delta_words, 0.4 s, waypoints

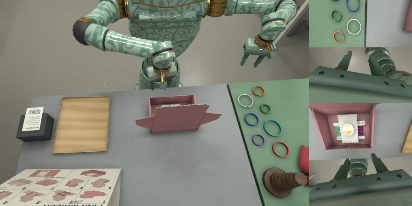R 38 719 446, 1 100 0, -96 1 -27, 63. L 451 717 566, 0 99 -11, -99 1 14, 51. Base. Camera 911, 1 89 45, 100 -2 0

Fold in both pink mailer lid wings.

R left 32 up 21 near 22 ccw 17 close 6 L left 46 up 17 near 45 tipaway 1 cw 17 tipright 1 close 2 B500500500
